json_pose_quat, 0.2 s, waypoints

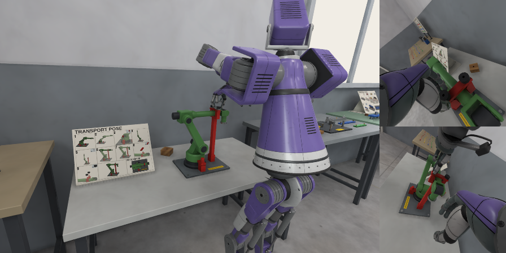R 459 -224 394, -1 -4 -100, 41 91 -4, 41, tips 15 19 124, 24 75 125, 6 75 126, -10 40 66. L 442 4 393, 0 0 -100, -22 -98 0, 24, tips 15 -28 125, 24 -66 126, 6 -66 125, -10 -41 66. Base. Camera -557 675 614, 86 -41 -29, -42 -91 4
{"right": {"position": [0.459, -0.224, 0.394], "rotation": [0.001, -0.211, -0.977, 0.019], "gripper": 0.041, "thumb": [0.015, 0.019, 0.124], "index": [0.024, 0.075, 0.125], "middle": [0.006, 0.075, 0.126], "ring": [-0.010, 0.040, 0.066]}, "left": {"position": [0.442, 0.004, 0.393], "rotation": [0.001, 0.994, -0.111, 0.002], "gripper": 0.024, "thumb": [0.015, -0.028, 0.125], "index": [0.024, -0.066, 0.126], "middle": [0.006, -0.066, 0.125], "ring": [-0.010, -0.041, 0.066]}, "base": [0.000, 0.000, 0.000]}

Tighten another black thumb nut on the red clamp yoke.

{"right": {"ring": [-0.010, 0.041, 0.065]}, "left": {"rotation": [0.001, 0.969, -0.249, 0.002], "gripper": 0.008, "thumb": [0.015, -0.030, 0.124], "index": [0.024, -0.064, 0.125], "middle": [0.006, -0.065, 0.124], "ring": [-0.010, -0.041, 0.065]}}
